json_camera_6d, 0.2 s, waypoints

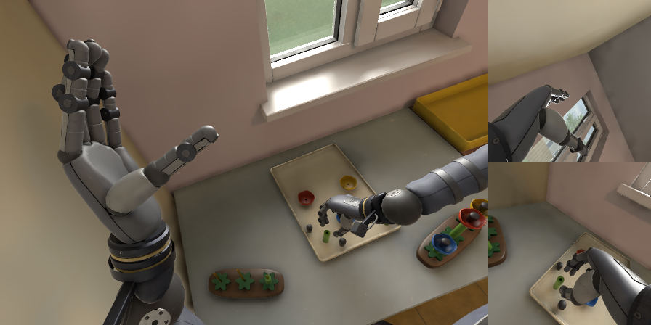R 239 178 749, -8 73 68, -56 -60 57, 28, tips 15 25 124, 24 68 125, 7 68 126, -10 40 66, -21 39 59. L -83 -53 224, 56 -78 -28, 83 55 10, 96, tips 15 12 123, 21 -106 124, 4 -106 125, -13 -107 122, -28 -104 102. Camera 811, -17 -60 -78
{"right": {"position": [0.239, 0.178, 0.749], "rotation": [-0.821, 0.336, -0.461, -0.565, -0.595, 0.571], "gripper": 0.028, "thumb": [0.015, 0.025, 0.124], "index": [0.024, 0.068, 0.125], "middle": [0.007, 0.068, 0.126], "ring": [-0.010, 0.040, 0.066], "little": [-0.021, 0.039, 0.059]}, "left": {"position": [-0.083, -0.053, 0.224], "rotation": [-0.075, 0.283, -0.956, 0.827, 0.553, 0.099], "gripper": 0.096, "thumb": [0.015, 0.012, 0.123], "index": [0.021, -0.106, 0.124], "middle": [0.004, -0.106, 0.125], "ring": [-0.013, -0.107, 0.122], "little": [-0.028, -0.104, 0.102]}}

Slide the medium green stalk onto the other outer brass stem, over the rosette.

{"right": {"position": [0.237, 0.207, 0.774], "rotation": [-0.821, 0.337, -0.460, -0.564, -0.598, 0.569], "gripper": 0.013, "thumb": [0.015, 0.032, 0.124], "index": [0.024, 0.060, 0.125], "middle": [0.007, 0.058, 0.126], "ring": [-0.010, 0.040, 0.066], "little": [-0.021, 0.039, 0.059]}, "left": {"position": [-0.082, -0.053, 0.225], "rotation": [-0.075, 0.283, -0.956, 0.828, 0.553, 0.099], "gripper": 0.096, "thumb": [0.015, 0.012, 0.123], "index": [0.021, -0.106, 0.124], "middle": [0.004, -0.106, 0.125], "ring": [-0.013, -0.107, 0.122], "little": [-0.028, -0.104, 0.102]}}
